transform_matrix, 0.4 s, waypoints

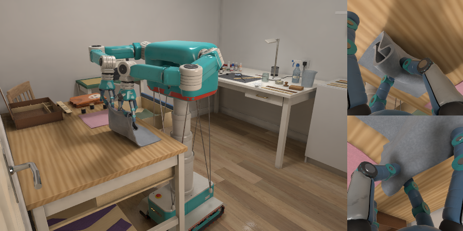R 460 -85 970, 14 -1 -99, 99 -10 14, 3, tips 0 -17 122, 75 0 122, 0 -1 123, -78 0 121. L 483 140 968, 12 -2 -99, 99 -12 12, 4, tips 0 -2 120, 75 0 121, 0 -19 121, -77 0 121. Base. Camera 1067 1123 1383, -62 -70 -35, -74 67 -2
right matrix: 0.097 0.985 0.139 0.460 0.995 -0.096 -0.013 -0.085 0.001 0.140 -0.990 0.970; gripper: 0.003; thumb: 0.000 -0.017 0.122; index: 0.075 0.000 0.122; middle: 0.000 -0.001 0.123; ring: -0.078 0.000 0.121
left matrix: 0.117 0.986 0.122 0.483 0.993 -0.116 -0.021 0.140 -0.006 0.124 -0.992 0.968; gripper: 0.004; thumb: 0.000 -0.002 0.120; index: 0.075 0.000 0.121; middle: 0.000 -0.019 0.121; ring: -0.077 0.000 0.121
base: 0.000 0.000 0.000

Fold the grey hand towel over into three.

right matrix: 0.096 0.985 0.140 0.455 0.995 -0.095 -0.012 -0.084 0.001 0.141 -0.990 0.979; gripper: 0.000; thumb: 0.000 -0.005 0.115; middle: 0.000 -0.022 0.108; ring: -0.077 0.000 0.121
left matrix: 0.117 0.986 0.122 0.478 0.993 -0.116 -0.020 0.140 -0.006 0.124 -0.992 0.978; gripper: 0.000; thumb: 0.000 -0.012 0.113; index: 0.076 0.000 0.121; middle: 0.000 -0.004 0.113; ring: -0.075 0.000 0.122
